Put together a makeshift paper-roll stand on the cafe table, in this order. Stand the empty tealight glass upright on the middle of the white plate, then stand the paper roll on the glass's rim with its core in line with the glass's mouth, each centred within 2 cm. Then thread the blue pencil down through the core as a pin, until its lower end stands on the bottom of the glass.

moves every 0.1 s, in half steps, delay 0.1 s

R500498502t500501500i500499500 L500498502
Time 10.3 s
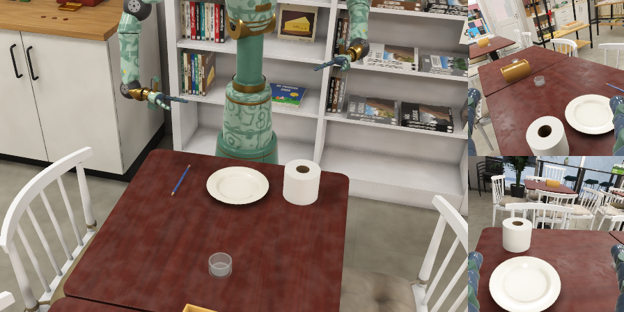C534 R458695611589509455458478412083t500451596i500549597e426633652 L575674632433510426431530566083t500550596i500451597e604637718

R503494493502502500500t500505500i500495500 L500492502
R506488482504506501500 L499480502
R514478462507512504500t500505500i500496500 L499464502
R522466437512516506500t500506501i500491502 L500450502
R528458419516522507500t500519502i500471501 L500452502
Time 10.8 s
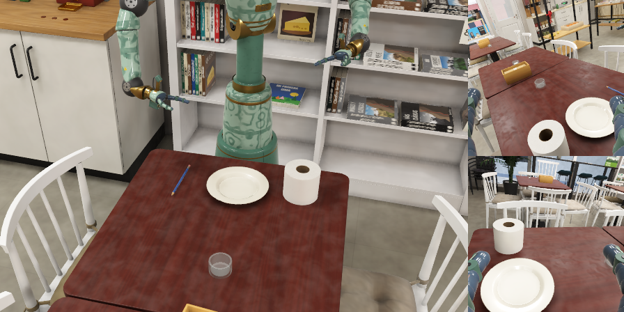C534 R460692604586513450453482414076t500456597i500543597e424630651 L574668632433510426431530566083t500550596i500451597e606635719

R530454411516524507500t500505501i500490501 L500462502
R532452410518524506500t500515500i500477497 L501476504
R532452408518526508500t500489498i500516498
R534452408518526508500i500517498
R534452408518524506500 L499498502
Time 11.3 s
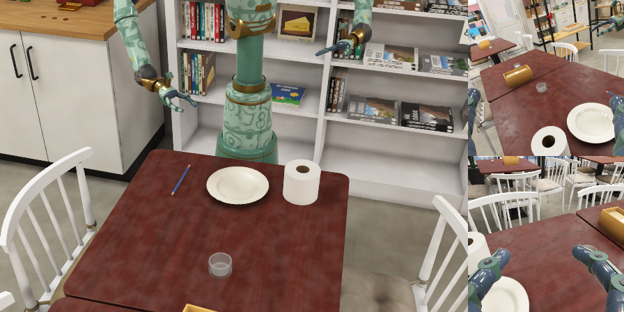C534 R468680578571527435435491425052t500465598i500528599e421619642 L575661632433510426431530566083t500550596i500451597e609630721

R532452408518524506500
R530450409518526508500
R532450408516526508500
R532454408516526508500
R532454408518526508500
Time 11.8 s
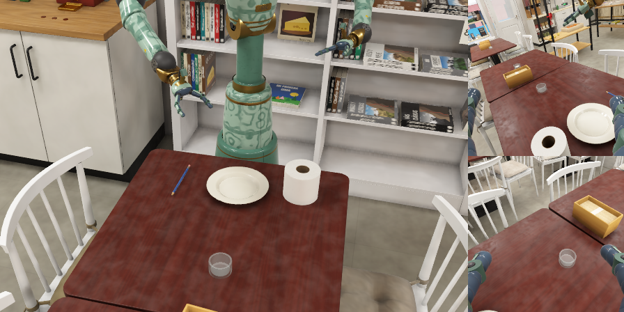C534 R477667552552543426419498441074t500457597i500542597e425621635 L574661632433510426431530566083t500550596i500451597e609630721

R532452408518524508500e564532438
R532452406518524508500
R532450406518526508500
R532450410518526506500
R530452417516524507500
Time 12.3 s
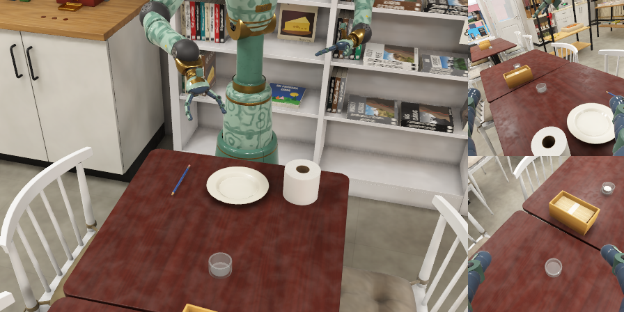C534 R486655526531559426407501462075t500457596i500542597e444629618 L574661632433510426431530566083t500550596i500451597e609630721

R524460435512518506500
R517470457507512504500
R507482478504506501500
hold
hold
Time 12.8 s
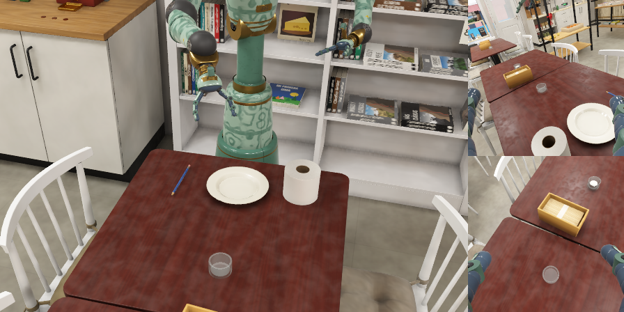C534 R490648512520567428403500474075t500457596i500542597e464623604 L575661632433510426431530566083t500550596i500451597e609630721

R499498502
hold
R501498504
hold
hold
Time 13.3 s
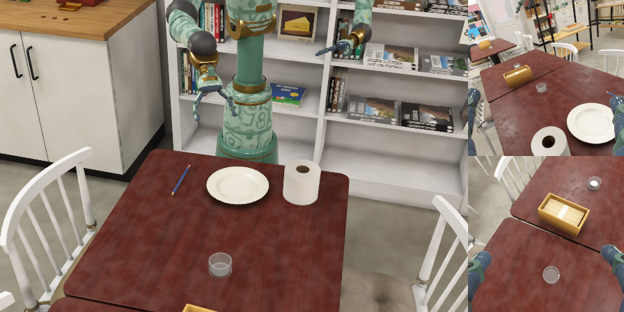C534 R491648512520567428403500474075t500457596i500542597e465623604 L575661632433510426431530566083t500550596i500451597e609630721

L499498504
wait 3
R499500502
R499504502 L499504502
R499510504e508516498 L499512502e501512496
R499518504e508528498 L499520502e505520495
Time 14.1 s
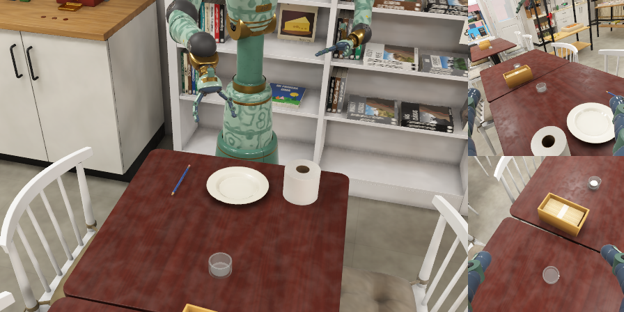C534 R490649512520567428403500474075t500457596i500542597e465623604 L575662632433510426431530566083t500550596i500451597e609630721

R501526504e508532498 L500526502e505526495
R500530502e510536498 L500532502e503530495
R499538502e510542498 L499538502e503536495
R499544504e508546500 L499542502e501540496
R499548504e510546500 L499548502e499544494
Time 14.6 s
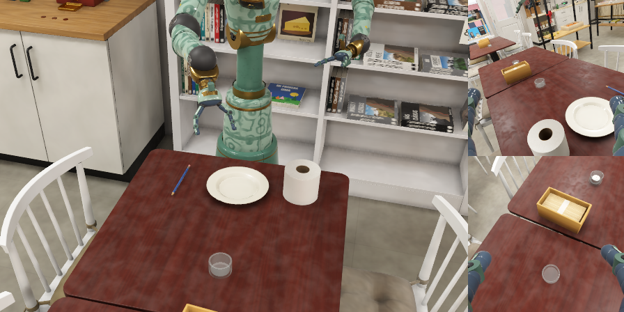C534 R490658512520567428403500474075t500457596i500542597e466633604 L575672632433510426431529566083t500550596i500451597e610638720

R499544502e510542498 L499546502e501542494
R500538502e508540498 L500538502e503538495
R501534504e506540499 L501536504e503536497
R499536504e506540499 L499536504e501538498
R499538504e506540499 L499538502e501538496
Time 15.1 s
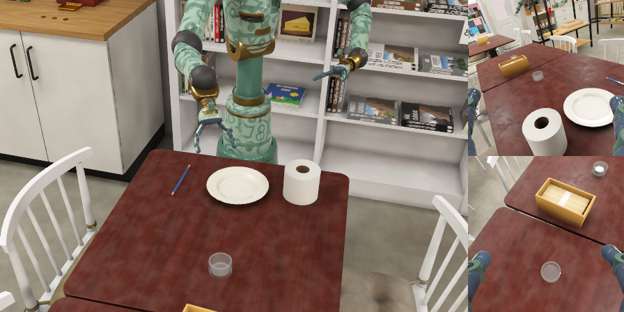C534 R491670512520567428403500474075t500457596i500542597e467645604 L575684632433510426431530566083t500550596i500451597e610649720

R499536502e505538497 L499536502e503538495
R499536502e505540497 L499538502e503538497
R499536502e505542497 L499538502e503540497
R499538504e506544499 L500538502e501542498
R499538504e506542499 L500538502e501540496
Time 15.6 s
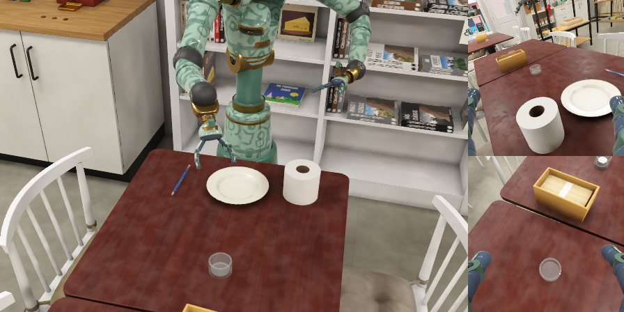C534 R490681512520567428403500474075t500457596i500542597e468657604 L575695632433510426431529566083t500550596i500451597e610659719

R501538504e505538497 L499538502e503538495
R500536502e505538497 L499536502e503538495
R499536502e505540497 L499536502e503538497
R499536502e503540497 L499536502e503538495
R499536504500500502500e503540497 L500538502e503538495
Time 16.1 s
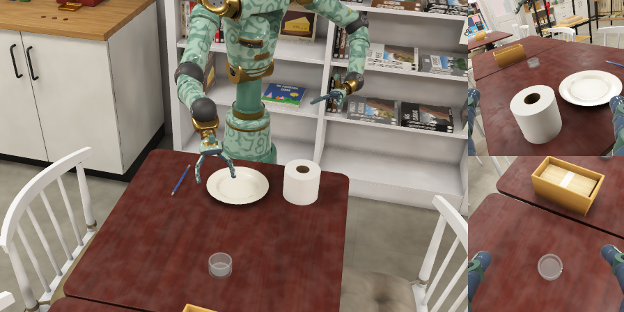C534 R490692512520567428403500474075t500457596i500542597e468669604 L575705632433510426431530566083t500550596i500451597e611669719

R499536504e505542497 L500538502e501540496
R500536502e505542497 L499538502e501540498
R500540502e505544497 L499540502e503542495
R499540502e503544497 L500540502e503540495
R499540502e504544499 L499540502e501542496
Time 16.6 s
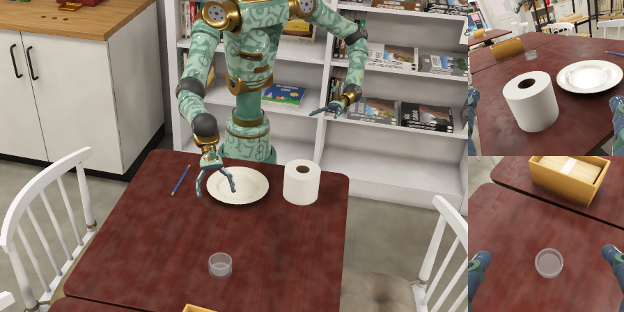C534 R491704512519567429403500474075t500457596i500542597e468681604 L575716632433510426431530566083t500550596i500451597e612680719

R499538502e503544497 L499540502e501540496
R499540502e504544499 L499540502e503540495
R499538502e503544497 L500538502e503540497
R499538502e503546497 L500538500e503540497
R499542502e506548499 L498542500e503544495
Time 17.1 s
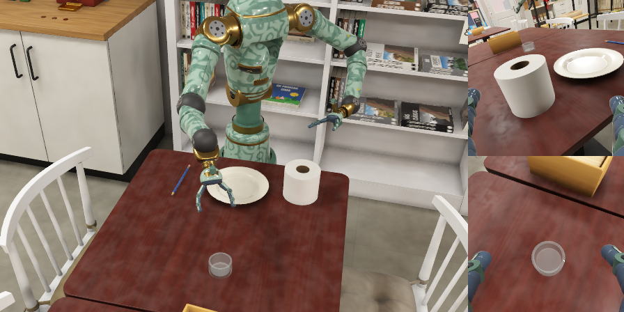C534 R490715512519567428403500474075t500457596i500542597e469694604 L575728632433510426431530566083t500550596i500451597e612691718

R501542504e506546499 L499542502e501542496
R501538504e504542499 L499540502e501540498
R499536502e503542497 L499536502e503538497
R499538502e503544497 L500538502e503538497
R499538502e505544497 L500538502e503538495
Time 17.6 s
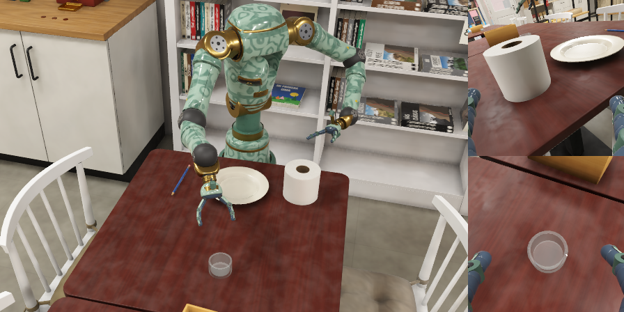C534 R490726512519567428403500474075t500457596i500542597e469706604 L574739632433510426431530566083t500550596i500451597e613702718

R499536502e505544497 L499536502e503538497
R500536502e505546497 L499538502e503540497
R500540502e505548497 L500542502e503540495
R500538502e505546497 L500538502e505538495
R499532502e505544497 L499532502e505536497
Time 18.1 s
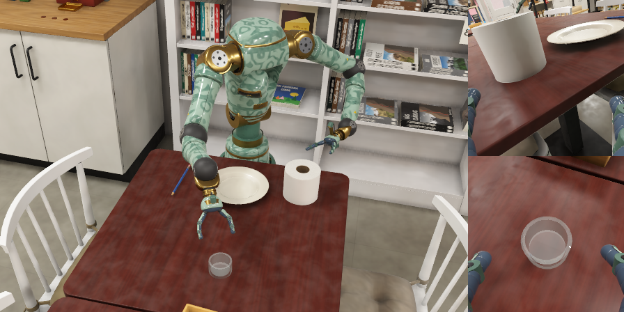C534 R490738512519567429403500474075t500457596i500542597e470719604 L575750632433510426431529566083t500550596i500451597e614713718

R499524502e505542495 L498526500e506532499
R499518502e505532497 L498520500e505524497
R499510502e508520498 L500514502e503514497
R499506502e508510500
hold
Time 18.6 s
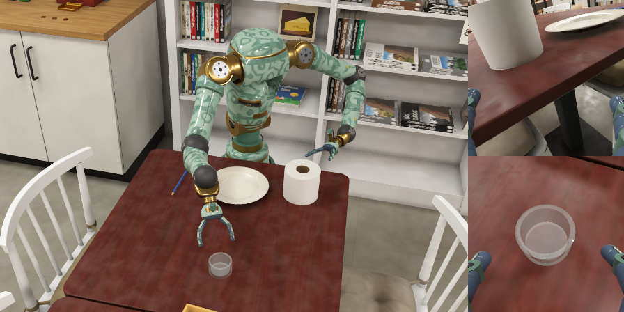C534 R490743512519567428403500474075t500457596i500542597e470729603 L575756632433510426431530566083t500550596i500451597e615720717

R500500502
hold
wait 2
R501508498
R502520489500500498500
R506532480
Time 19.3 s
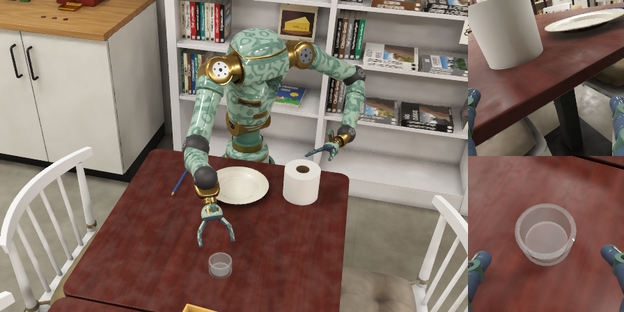C534 R491744512519567428403500474075t500457596i500542597e471730603 L575756632433510426431530566083t500550596i500451597e615720717

R508542473
R506544472
R507540476
R505526485
R503512493
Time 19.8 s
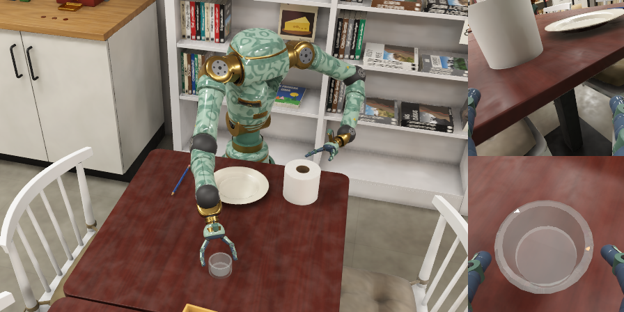C534 R492755504520567428403500474075t500457596i500542597e478725598 L575756632433510426431530566083t500550596i500451597e615720717

R500504500
hold
hold
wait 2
R497496505
hold
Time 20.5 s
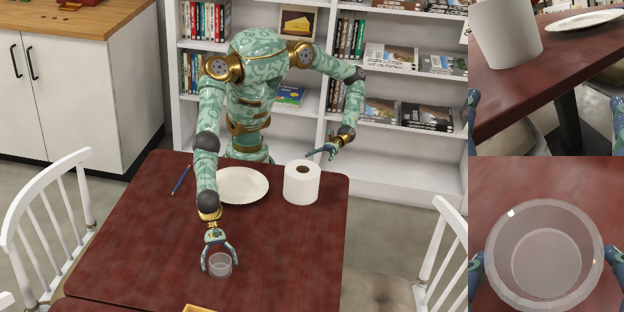C534 R493757503520567428403500474075t500457596i500542597e480723597 L575756632433510426431530566083t500550596i500451597e615720717

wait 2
Rt500506500i500495500
hold
Ri500495500
Rt500502500i500495500
Rt500501500i500495500
Rt500499500i500495500
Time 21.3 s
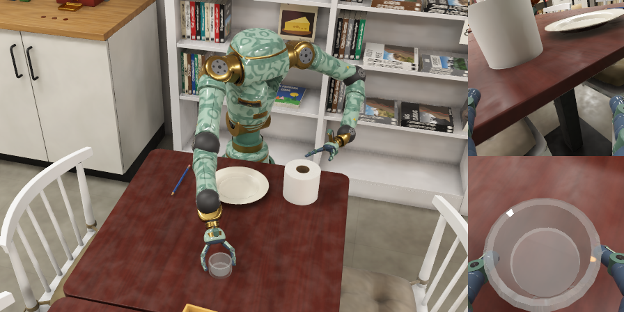C534 R493757503520567428403500474063t500463596i500537597e479723597 L575756632433510426431530566083t500550596i500451597e615720717

Rt500497500i500495500
Ri500495500
Ri500495500
Rt500499500i500499500
Rt500511500i500489499
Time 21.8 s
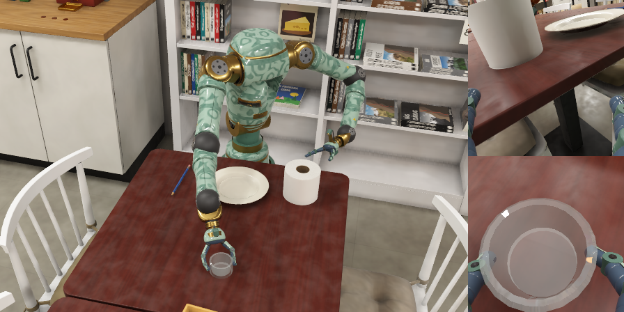C534 R493757503520567428403500474060t500460597i500531597e479723597 L575756632433510426431530566083t500550596i500451597e615720717

Rt500520499i500477496
Rt500525497i500469491
Rt500522498i500468491
R499492506t500522497i500466489
R500484508
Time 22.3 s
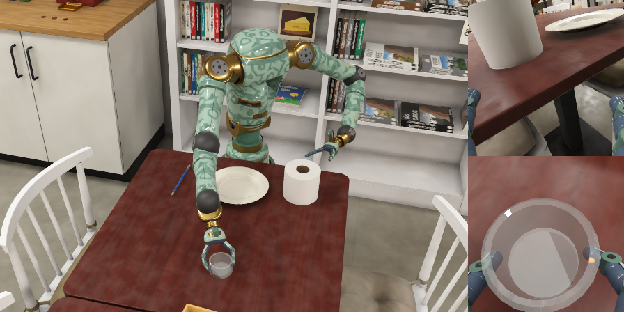C534 R493757503520567428403500474055t500465596i500530597e479723597 L575756632433510426431530566083t500550596i500451597e615720717

R498472517
R498462533i500468491
R497462542
R497472538
R498484525i500467490
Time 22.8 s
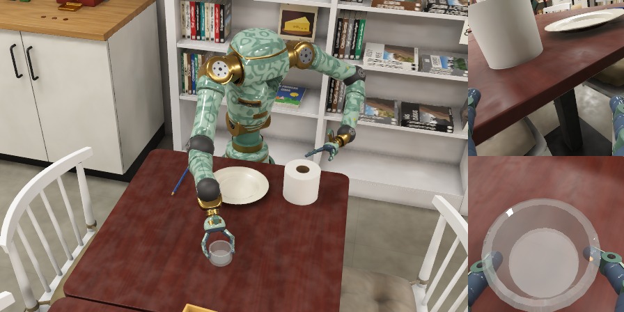C534 R492750509520567428403500474055t500465596i500530597e474730602 L575756632433510426431530566083t500550596i500451597e615720717

hold
hold
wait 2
R499496502 L499498502
R499488502e506492501 L499490502e501492496
R499474502498502500500e513478501 L499476502e501478496
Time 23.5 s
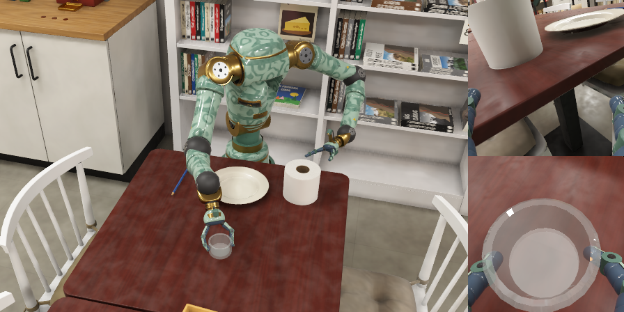C534 R492748512520567428403500474054t500465596i500530597e472732604 L575756632433510426431530566083t500550596i500451597e615720717

R500460502e517464502 L500462502e499464496
R499450502e518456500 L500452502e500456498
R500446502e516454498 L499448502e501454498
R500452502e512456499 L498454500e501458498
R499458502e512458499 L500460500e499462496
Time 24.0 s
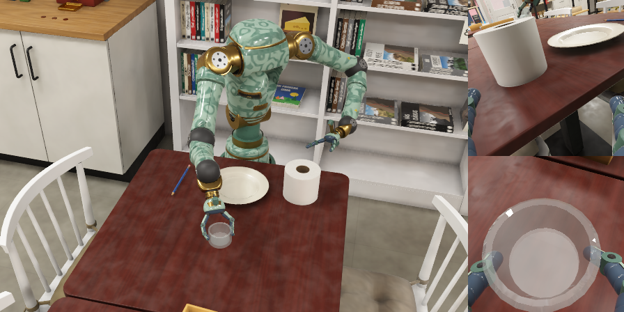C534 R492737512519566428403500475054t500465596i500530597e476722604 L575746632433510426431530566083t500550596i500451597e616710717

R499460502e511458502 L500460502e500462498
R499460502e510456500 L499460502e500462498
R499462502e510456500 L499462502e497464497
R500462502e510456500 L499462502e497464497
R500460502e510456500 L499462502e499462496
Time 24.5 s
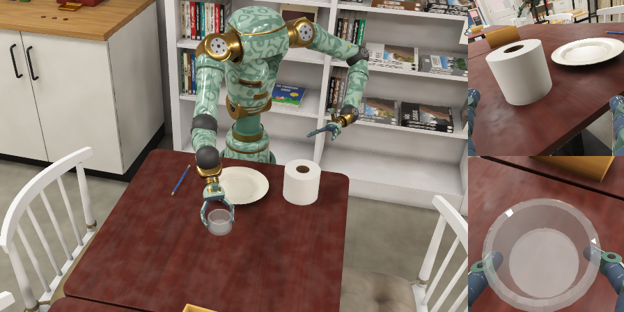C534 R492726512519566428403500475054t500465596i500530597e478711605 L575735632433510426431530566083t500550596i500451597e615699717

R499462502e510456500 L500462502e499462496
R499468502e511456502 L500468502e497466495
R499480504e513466501 L499482502e496476493
Re510484500
R500500502
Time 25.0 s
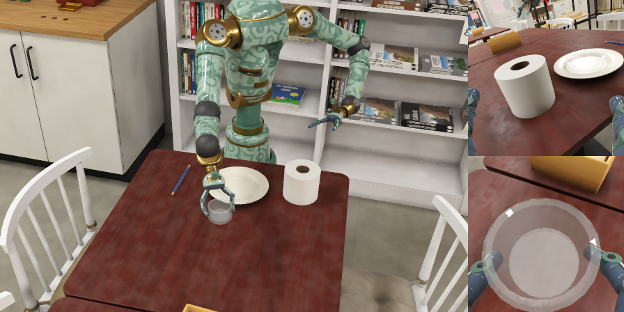C534 R492718512519566428403500475054t500465596i500530597e481700606 L575727632433510426431530566083t500550596i500451597e615689717

R500498502
hold
hold
R500502516500496500500
R504508534500494500500
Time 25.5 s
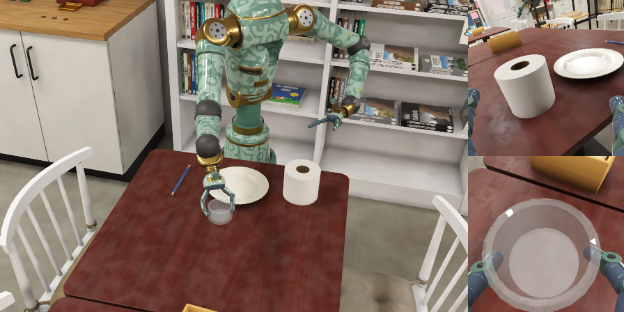C534 R492718512519566428403500475054t500465596i500530597e481700606 L575727632433510426431530566083t500550596i500451597e615689717

R508518560500490500500
R508526580500486500500
R510532594500484500500
R513534602500484500500
R514534605501484498500
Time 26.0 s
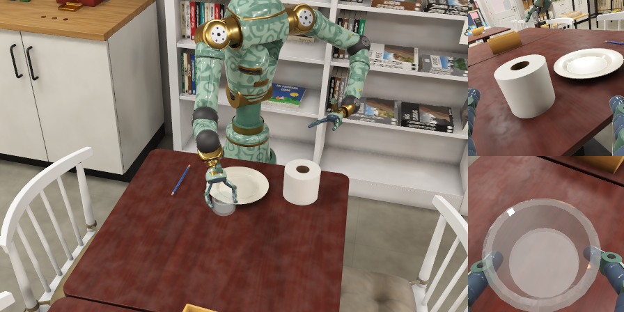C534 R495724530526567430407500465054t500465596i500530597e477714620 L575727632433510426431530566083t500550596i500451597e615689717

R514536604501482498500
R512536602500482500500
R512536604500482500500 L498498500
R514536604500482500500
R513536602500482500500
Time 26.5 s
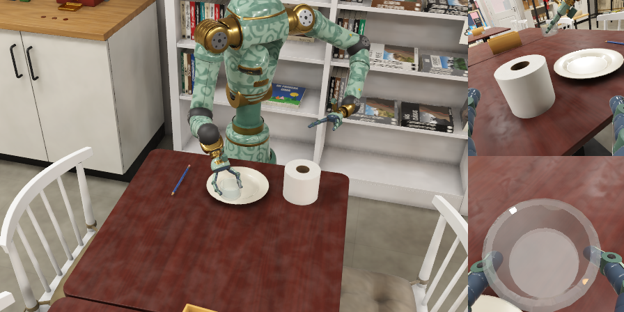C534 R499734558538567436414500450054t500465596i500530597e472725645 L575727632433510426431530566083t500550596i500451597e615689717

R513536602500484500500
R513536600500484500500
R511536590500486500500
R510536578500490500500
R506528554
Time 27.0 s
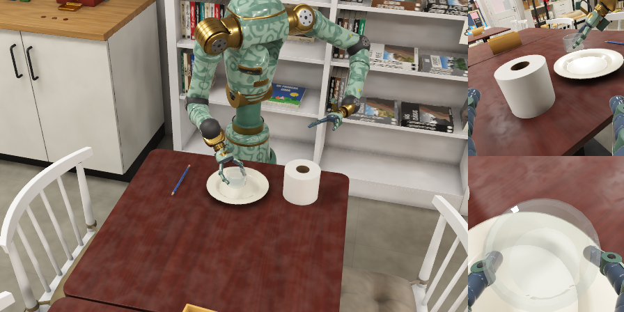C534 R503745585547567442422500437054t500465596i500530597e467725671 L575726632433510426431530566083t500550596i500451597e615689716

R503518532
R499510515
hold
hold
hold
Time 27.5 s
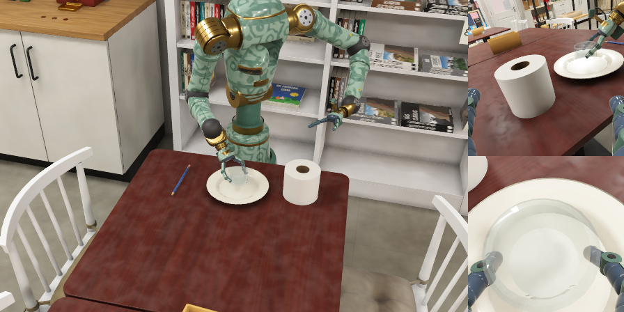C534 R504750594548567443423500436054t500465596i500530597e467723679 L575726632433510426431530566083t500550596i500451597e615689716

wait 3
R498500499
hold
R498498500
hold
hold
R498506500
R498514500
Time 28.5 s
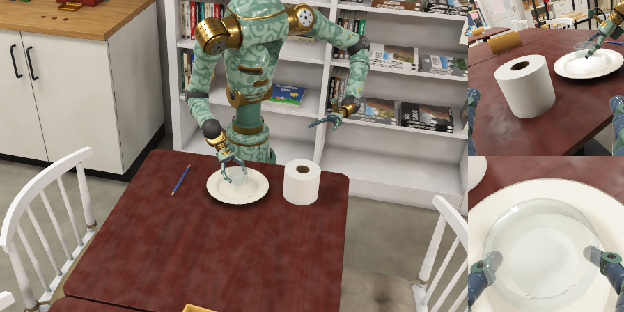C534 R504750593548567443423500436054t500465596i500530597e467723679 L575726632433510426431530566083t500550596i500451597e615689716

R499518502
R497522503
R498518500
R498512500
R498506500
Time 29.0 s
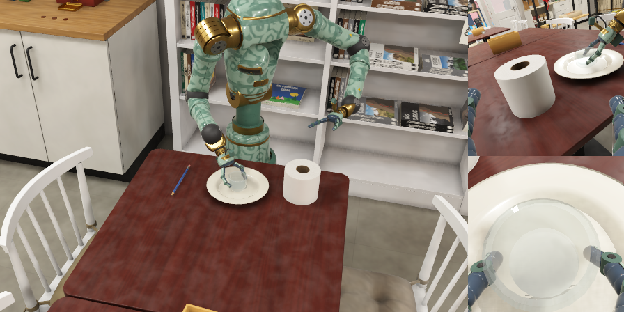C534 R504755593548567443423500436054t500465596i500530597e467723679 L575726632433510426431530566083t500550596i500451597e615689716

hold
hold
Rt500517499i500474494 Lt500496500i500506500
Rt500506500i500491499 Lt500488500i500512500
Rt500499500i500501500 Lt500488500i500512500
Rt500497500i500503500 Lt500490500i500511500
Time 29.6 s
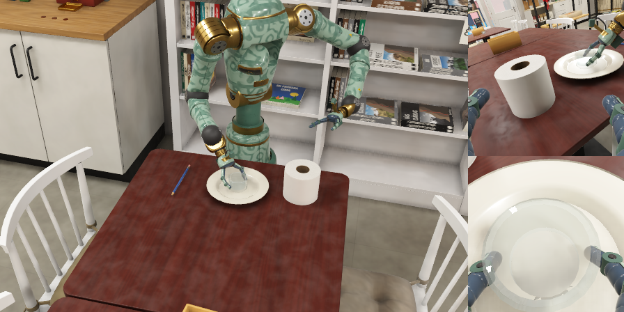C534 R504756593548567443423500436056t500464596i500531597e467723679 L575727632433510426431530566072t500542597i500459597e615689716

Rt500495500i500504500 Lt500493500i500504500
Rt500492500i500510500 Lt500495500i500504500
Rt500495500i500508500 Lt500499501i500506500
Rt500499500 Lt500490500i500525496
Lt500500499i500501500
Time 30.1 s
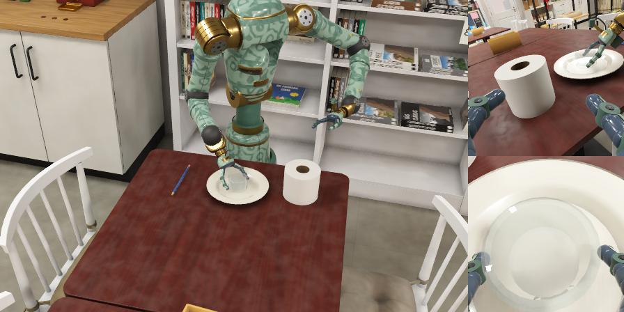C534 R504756593548567443423500436073t500456596i500541597e467723679 L575726632433510426431530566053t500533597i500469597e615689716

Lt500498499i500503500
Lt500503500i500489501
Lt500501500
Lt500501500
hold
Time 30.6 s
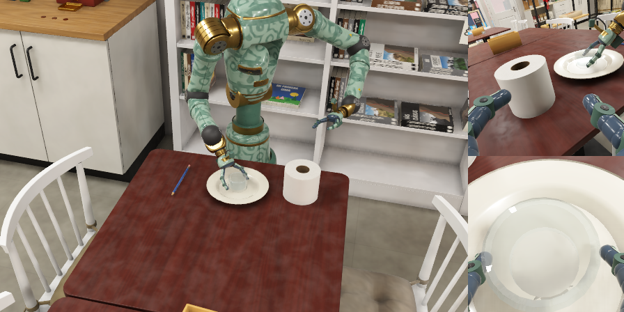C534 R504756593548567443423500436073t500458596i500541597e467723679 L575726632433510426431530566050t500531597i500470597e615689716

R499498502 L496498501
R497490505 L488498494506496499500
R493478506 L479498489512492497500
R484462504 L464498480519486495500
R477448497502502501500e480498492 L452496472528480496500
R466436479507506503500 L448496469530478495500
